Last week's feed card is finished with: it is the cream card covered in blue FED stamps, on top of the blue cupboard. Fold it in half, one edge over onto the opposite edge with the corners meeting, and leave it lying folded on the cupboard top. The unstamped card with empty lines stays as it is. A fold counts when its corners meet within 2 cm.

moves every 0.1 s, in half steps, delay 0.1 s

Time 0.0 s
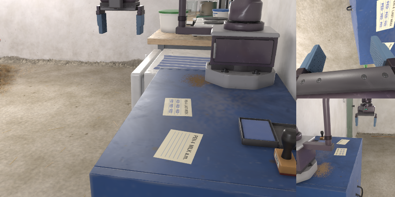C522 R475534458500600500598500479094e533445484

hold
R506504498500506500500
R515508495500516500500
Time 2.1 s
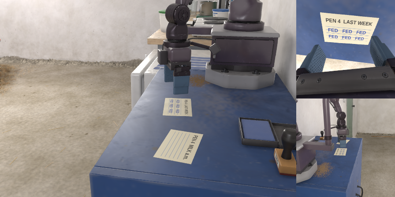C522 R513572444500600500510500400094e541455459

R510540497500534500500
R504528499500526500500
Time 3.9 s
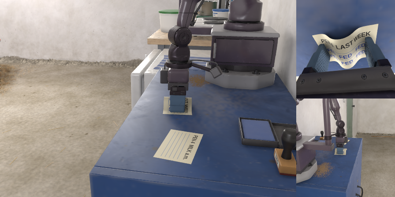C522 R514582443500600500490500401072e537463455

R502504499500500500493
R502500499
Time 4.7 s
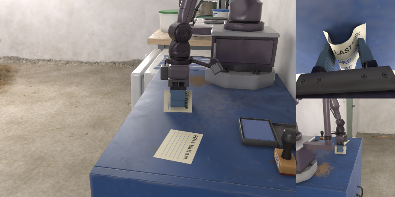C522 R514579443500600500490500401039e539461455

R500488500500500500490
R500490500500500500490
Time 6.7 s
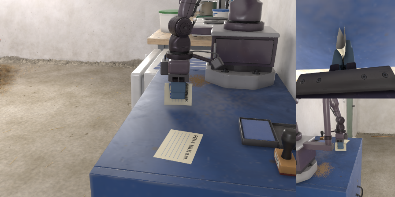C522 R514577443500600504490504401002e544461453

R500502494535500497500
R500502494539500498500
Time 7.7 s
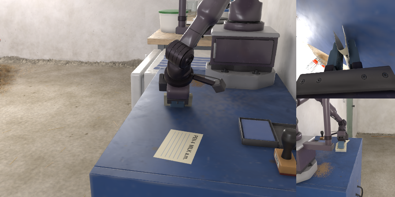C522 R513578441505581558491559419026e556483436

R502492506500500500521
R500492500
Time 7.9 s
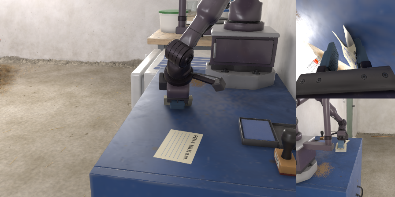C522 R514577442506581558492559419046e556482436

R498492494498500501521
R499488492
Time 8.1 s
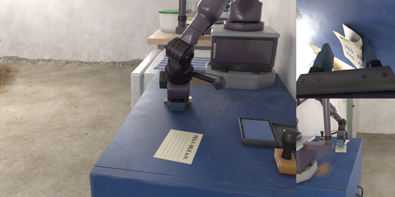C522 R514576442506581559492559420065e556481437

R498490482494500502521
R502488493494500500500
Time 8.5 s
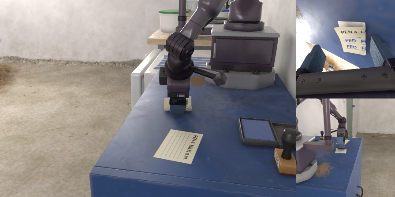C522 R514574440506583555492556417094e557477438

R518488498478500503500
R512494498486500502500
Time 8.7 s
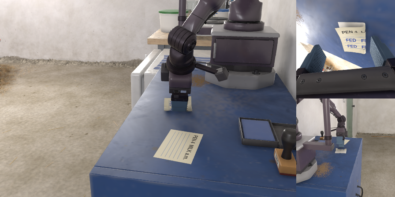C522 R516572440505588548491548413094e558472440

hold
hold
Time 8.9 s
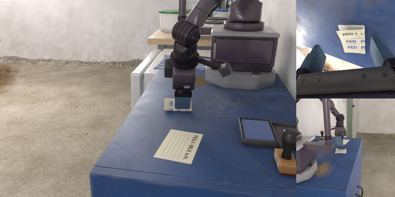C522 R517572440504589545491545411094e558471440

R502500499497500499469
R502500493489500499500
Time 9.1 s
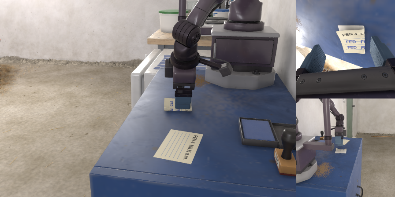C522 R517572440504590544491545411094e558471440

R502500487480500502460
R504504480472500503463
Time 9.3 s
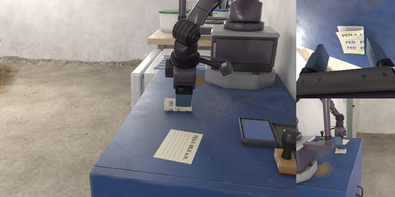C522 R517572439504592539491540409058e558468442

R506510475463500504460
R506516479461500504468
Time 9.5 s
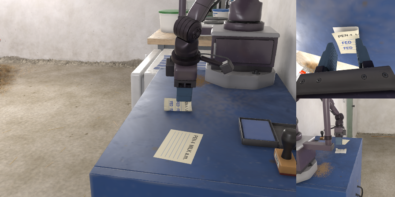C522 R517572436503596528490528405021e556465444

R503520484463500504500
R501516489470500504500
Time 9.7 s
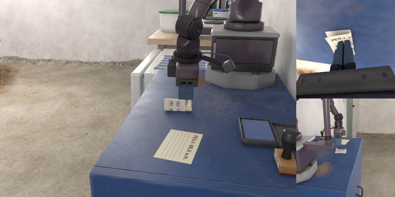C522 R518574434501599514490514402000e552463447

R500512494475500502500
R499514498
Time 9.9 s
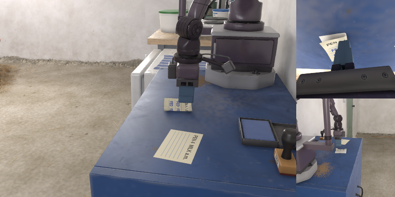C522 R518576433500600503490503401000e548461450

R500516500496500499500
R501516504
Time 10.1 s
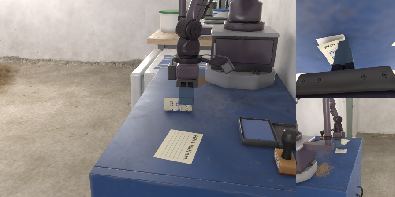C522 R518578433500600500490500401000e546462450

R501516508
R501514508
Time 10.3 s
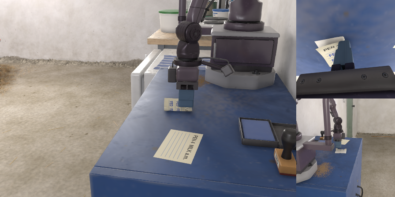C522 R518579433500600499490499401000e545463450

R501510510
R501508510
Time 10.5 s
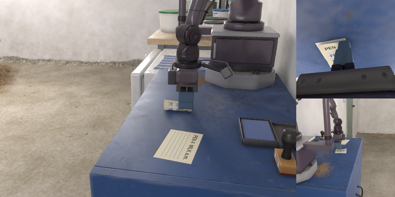C522 R518581434500600499490499401000e544463450

R501508508
R500510506
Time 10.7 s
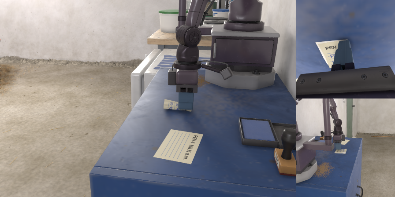C522 R518582435500600499490499401000e543464451

R502510506
hold
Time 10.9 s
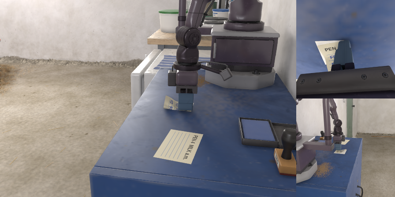C522 R518582436500600499490499401000e542464451

R501506502
hold
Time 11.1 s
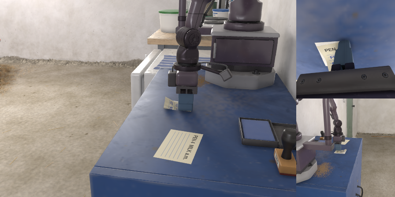C522 R518582436500600499490499401000e542464451

hold
R501494502
R498482501
R482476497500506500500
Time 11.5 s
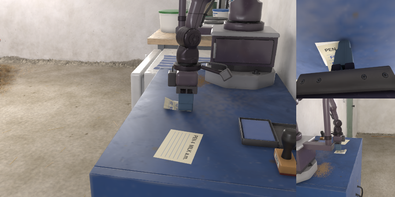C522 R518581436500600499490499401000e543463451

R465478497500512500500
R454488500500514500500
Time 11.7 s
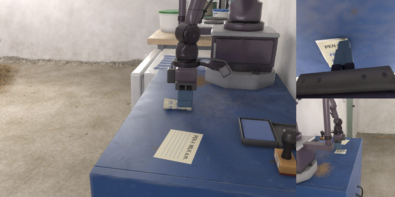C522 R516579436500600499487499401000e543462452

R454500502500512500500
R468508504500508500500
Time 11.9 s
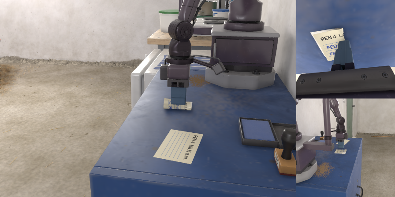C522 R511578436500600499482499402000e541463452

R485514505
R496514506
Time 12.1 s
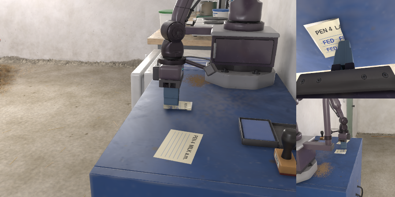C522 R508579437500600499479500402000e539464452

R502514508
R503510510
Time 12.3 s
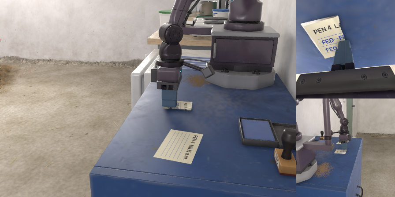C522 R508581437500600499479499402000e539465452

R501510510
R501510508
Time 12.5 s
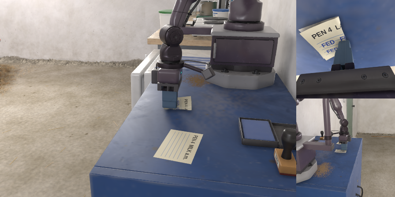C522 R508581438500600499479499402000e538465452

R501510504
hold
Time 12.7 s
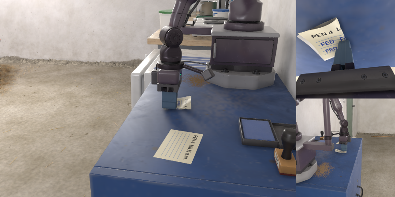C522 R508582439500600499479499402000e537466452

hold
R503490501500498500500
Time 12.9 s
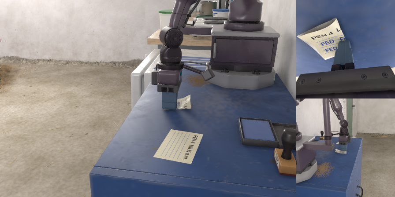C522 R508582439500600499479499402000e537466452

R504472501500496500500
R510448497500494500500
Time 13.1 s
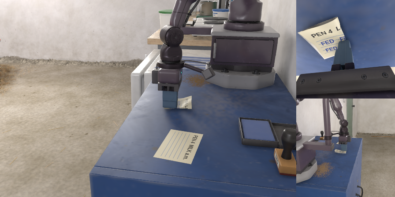C522 R508580439500600499481499402000e538464453

R520432496500494500540
R532426494501494502540
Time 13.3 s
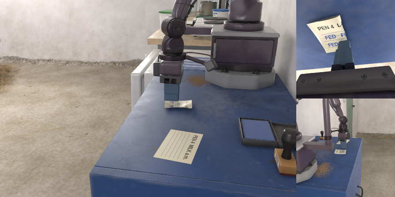C522 R510572439500600499483499401000e543458455

R541430491500494500540
R547440489500494500540
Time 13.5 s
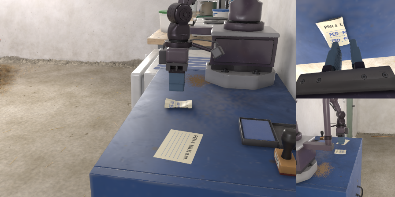C522 R515564438500600499486499401040e549452458

R545452489502494499540
R535466493502494499534
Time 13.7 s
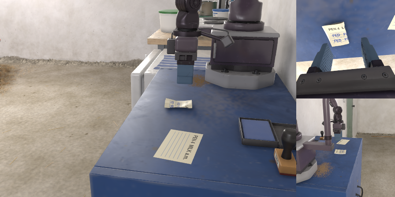C522 R520559437499600499488499401080e555448460

R526480496500496500500
R514492498
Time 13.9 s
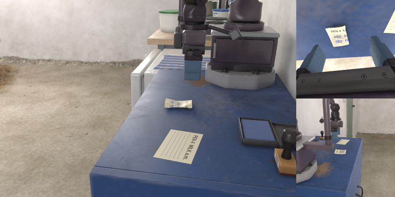C522 R523556436499600500489499401094e558446461

R504498499
hold
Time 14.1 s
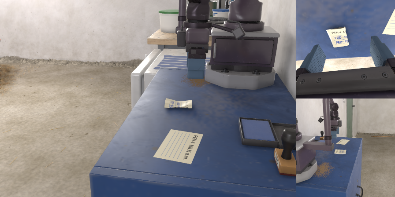C522 R523556436499600499490499401094e558446461

hold
hold
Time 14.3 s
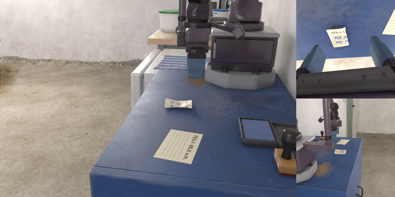C522 R523556436499600499490499401094e558446461

hold
hold
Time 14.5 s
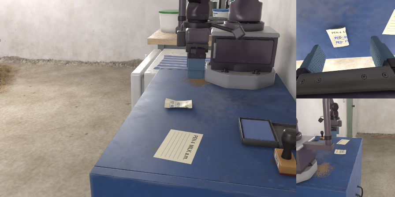C522 R523556436499600499490499401094e558446461

hold
hold
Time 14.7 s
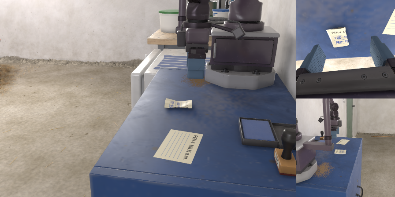C522 R523556436499600499490499401094e558446461

done
